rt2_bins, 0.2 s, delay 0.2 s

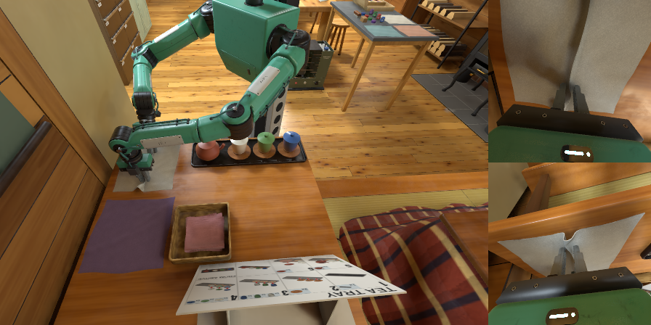R 652 -3 16, 31 36 -88, -75 66 0, 16. L 749 112 13, 0 0 -100, -75 66 0, 16. Base. Camera 837 745 725, -46 -45 -76, -72 69 2

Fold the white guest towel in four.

0 128 127 128 128 128 128 235 127 128 129 128 128 128 235 128 128 128
